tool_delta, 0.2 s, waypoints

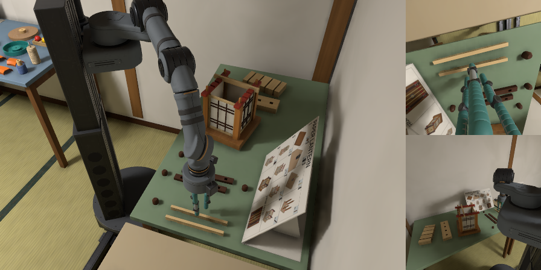R -8 941 637, 0 100 1, -98 1 -19, 32. Base. Camera 999, 0 69 73, 100 0 0

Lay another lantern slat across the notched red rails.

R501499505500501500500 B500500500
